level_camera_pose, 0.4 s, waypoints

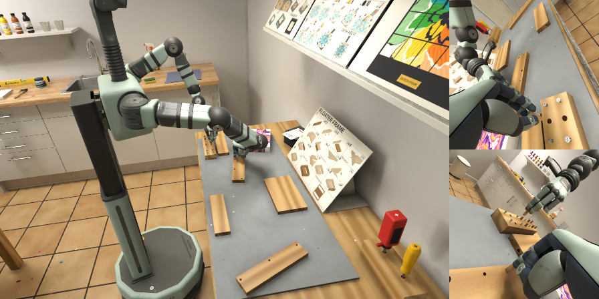R 4 764 1173, -26 94 22, -58 -34 74, 0, tips 18 37 68, 14 40 105, 5 37 63, -9 34 56. L -119 714 1260, -1 100 0, -63 -1 78, 1, tips 13 -32 104, 20 -48 106, 5 -45 105, -8 -34 54. Base. Camera 816, -3 53 85, 100 7 0
R501691543474594522442466574000t500500500i500500500m500500500r500500500 L470679565499600500437499578001t500500500i500500500m500500500r500500500 B500500500

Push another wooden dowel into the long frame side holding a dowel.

R501692542473594520442467575000t500499500 L471679565499600500437499578000t500499500i500501500
